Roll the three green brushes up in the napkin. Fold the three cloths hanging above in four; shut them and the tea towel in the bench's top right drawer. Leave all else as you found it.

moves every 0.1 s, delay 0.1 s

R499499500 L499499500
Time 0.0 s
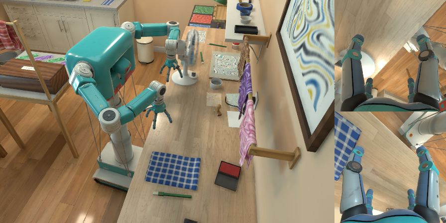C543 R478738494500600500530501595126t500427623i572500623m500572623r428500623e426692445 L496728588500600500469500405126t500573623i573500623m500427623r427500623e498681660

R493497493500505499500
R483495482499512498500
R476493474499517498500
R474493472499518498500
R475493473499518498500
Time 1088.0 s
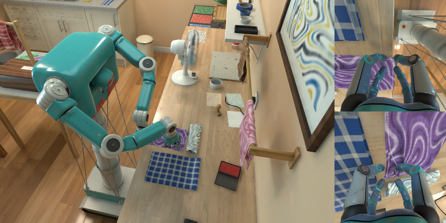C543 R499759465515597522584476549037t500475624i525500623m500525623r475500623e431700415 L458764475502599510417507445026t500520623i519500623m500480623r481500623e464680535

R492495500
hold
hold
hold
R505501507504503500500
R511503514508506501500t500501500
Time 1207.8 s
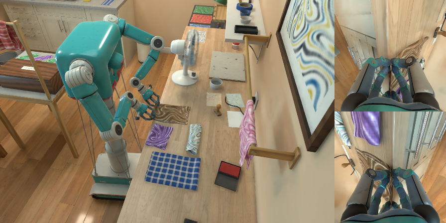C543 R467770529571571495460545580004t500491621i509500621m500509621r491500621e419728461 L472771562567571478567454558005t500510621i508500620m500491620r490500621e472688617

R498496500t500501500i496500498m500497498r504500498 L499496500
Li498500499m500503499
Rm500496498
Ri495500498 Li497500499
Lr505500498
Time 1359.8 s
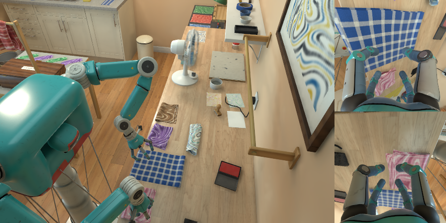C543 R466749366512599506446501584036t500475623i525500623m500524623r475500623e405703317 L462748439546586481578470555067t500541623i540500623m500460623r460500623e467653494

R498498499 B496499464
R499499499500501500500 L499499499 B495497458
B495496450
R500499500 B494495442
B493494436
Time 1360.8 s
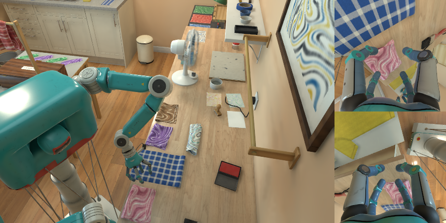C543 R436749337513599501481501598036t500475623i525500623m500524623r475500623e364704314 L460748406536586465593470522070t500542623i542500623m500459623r458500623e485653458

L499499500 B494481402
B494479399
B495477402
R500499500 B494475403
B494472406
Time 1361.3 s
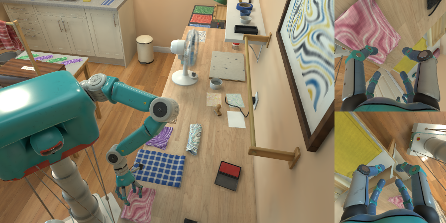C543 R406749321513599497513501599036t500475623i525500623m500524623r475500623e331704321 L450748379523586455595470492070t500542623i542500623m500459623r458500624e489653423

B494469411
B494467412
B494464419
B494462425
B494459431
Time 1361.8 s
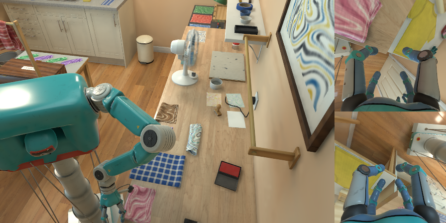C543 R376749314512599494540501591036t500475623i525500623m500524623r475500623e303704337 L434748357510586451589470465070t500542623i542500623m500459623r458500624e484653387

B494457438
B494455444
B494453451
L500499501 B495451460
B495449470
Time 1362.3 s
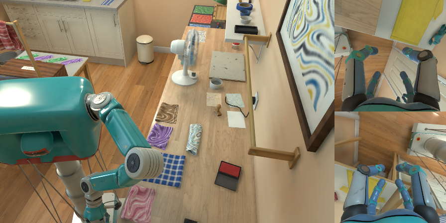C543 R354749314510599491558501581036t500475623i525500623m500524623r475500623e286704352 L420748345500586450580470448070t500542623i542500623m500459623r458500624e475653362

R500499500 B496447482
B496447489
R501498502 L501498502 B496446496
B491445503
B480445502
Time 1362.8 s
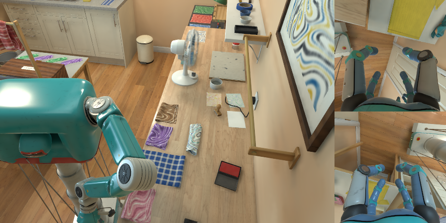C543 R349749314510599491562501578036t500475623i525500623m500524623r475500623e282704357 L417748341497586450577470444070t500542623i542500623m500459623r458500624e470653352

L501498504 B467448481
B456450475
B447451475
B439452475
B434454475
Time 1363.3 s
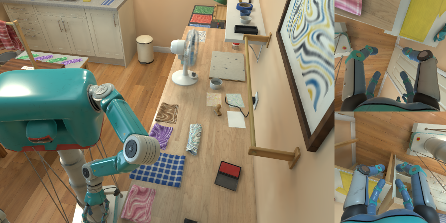C543 R351749334510599491559501580036t500475623i525500623m500524623r475500623e283704371 L418748363499586450579470447070t500542623i542500623m500459623r458500624e472653375

B431455475
L499498502 B431456475
B434457475
B439458475
B447459475
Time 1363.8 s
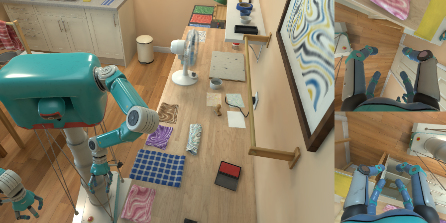C543 R349749367510599491559501580036t500475623i525500623m500524623r475500623e281704403 L416748396499586450579470447070t500542623i542500623m500459623r458500624e469653408

B457459475
B469460475
B482460475
B490460478
B493460489
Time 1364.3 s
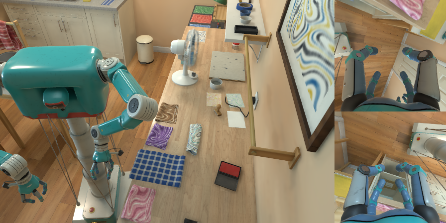C543 R346748381510599491561501579036t500475623i525500623m500524623r475500623e279704421 L413748410498586449578470445070t500542623i542500623m500459623r458500624e468653423

B494459505
B494459517
R501498502500499500500 L501498503 B493460530
R502499501 B492461534
L501499500 B491463535
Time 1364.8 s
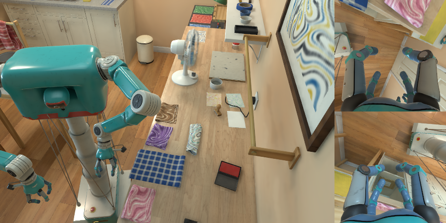C543 R354749382511599492554501584036t500475623i525500623m500524623r475500623e283703418 L419748416502586450582470452070t500542623i542500623m500459623r458500624e471653431

R500499500 B491465540
B490467541
L500499501 B490469546
B490472549
B491474552
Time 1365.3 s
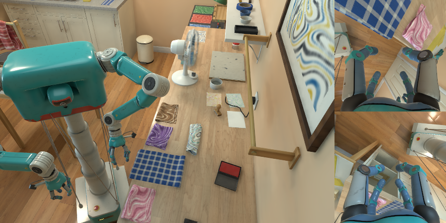C543 R376749388512599495534501594036t500475623i525500623m500524623r475500623e298703408 L432748435512586451591470470070t500542623i542500623m500459623r458500624e479653460

R500499500 B491476561
R501499501 L500499501 B491479566
B491482567
B492485568
B492487573
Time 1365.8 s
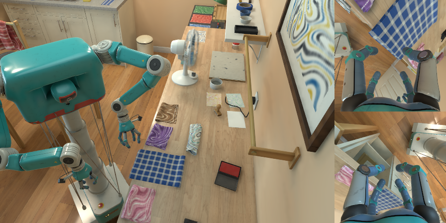C543 R402749401513599498508501600036t500475623i525500623m500524623r475500623e321703400 L443748462525586456595470496070t500542623i542500623m500459623r458500624e481653498

R500499500 B493489577
B494492577
L500499501 B495495579
R500499500 B495497580
B496499579
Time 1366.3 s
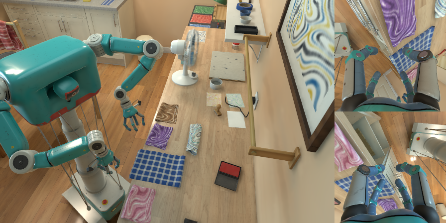C543 R424749421513599502479501598036t500475623i525500623m500524623r475500623e346703397 L446748491537586465593470523070t500542623i542500623m500459623r458500624e473653537

B497502575
B498504571
B498506569
B497508563
L500498500 B497510556
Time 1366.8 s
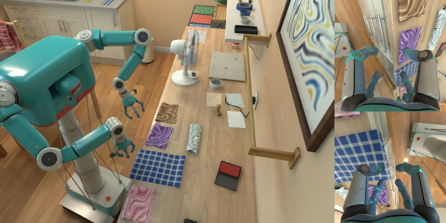C543 R439749444512599505455501589036t500475623i525500623m500524623r475500623e371703401 L443748516544586476584470546070t500542623i542500623m500459623r458500624e457653568

B498512549
B498514544
B498515534
B497516527
B497518517
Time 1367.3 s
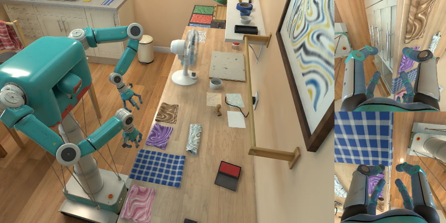C543 R447749458511599507441501581036t500475623i525500623m500524623r475500623e387703406 L440748531547586483575470559070t500542623i542500623m500459623r458500624e443653586

R498498499 B497518513
L499499500
hold
hold
B500500500
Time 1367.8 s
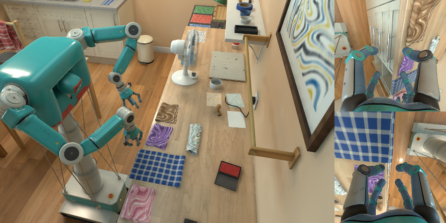C543 R447749460511599507440501580036t500475623i525500623m500524623r475500623e390703407 L439748533548586484574470560070t500542623i542500623m500459623r458500624e440653588

L499500500e500503503
R500498501e501502500 L500503500e498510508
R499498500e502505499 L499505500e497516510
Re503508498 L498508502e497520511
Re503508498 L499511501e497522510
